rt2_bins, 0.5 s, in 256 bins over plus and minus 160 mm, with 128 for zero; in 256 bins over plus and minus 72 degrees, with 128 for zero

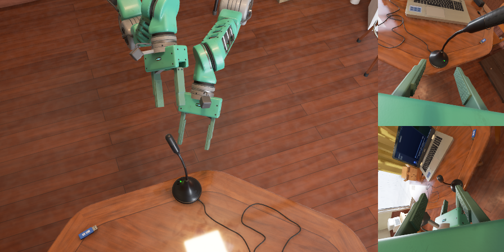R 569 -244 264, 75 -16 -64, -60 -57 -56, 65. L 618 -198 123, 63 -40 -67, -53 -85 0, 65. Camera 1163 -400 1039, -54 19 -82, 33 94 0

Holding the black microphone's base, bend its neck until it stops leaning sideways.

0 118 130 137 128 128 128 95 120 134 137 128 128 128 95
